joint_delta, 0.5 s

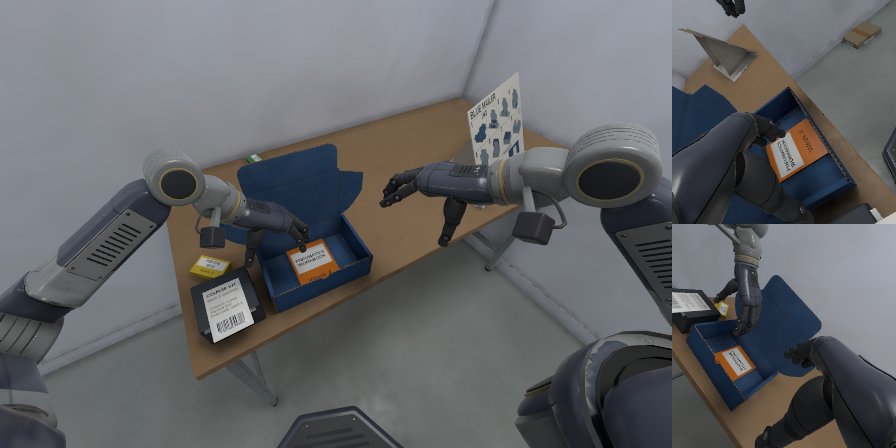R joints 79 75 -57 124 98 -74 -2, 393 -188 1055, 18 19 -97, 68 69 26, 96, tips 15 -12 123, 21 105 125, 4 106 125, -13 107 121, -28 105 102. L joints 39 70 -69 101 86 -81 -16, 438 61 946, -6 3 -100, -29 96 5, 96, tips 15 12 123, 21 -99 126, 4 -103 125, -13 -103 121, -28 -102 104. Torso joints 519. Base. Head -8 48. Camera 111 -12 1379, 66 -10 -74, -14 -99 0

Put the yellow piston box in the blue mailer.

R500499499500498500500500t500501501i500501500m500500500r500500500l500500500 L738451506682476463586480t500480503i500508500m500508500r500506500l501504502 B500500500 E501500
